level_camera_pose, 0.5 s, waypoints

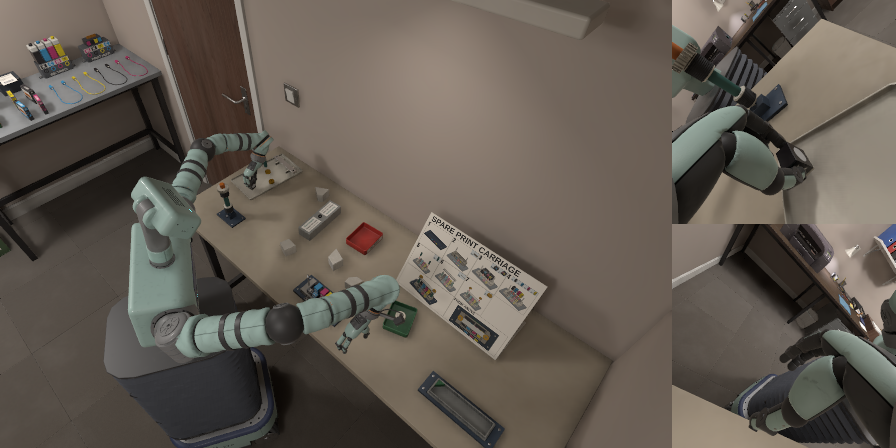R 39 1134 564, 0 100 0, -84 0 -55, 63, tips 13 2 105, 18 77 106, 3 77 105. L -385 1269 1383, -1 100 0, 55 0 84, 10, tips 13 -24 104, 13 -56 105, 6 -36 58. Base. Camera 1314, -1 74 67, 100 1 0
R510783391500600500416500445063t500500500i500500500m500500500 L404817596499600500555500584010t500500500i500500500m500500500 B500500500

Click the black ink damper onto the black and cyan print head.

R510783391500600501416500445063t500499500 L409792586499600500557500582000t501489497i502510497m500500496
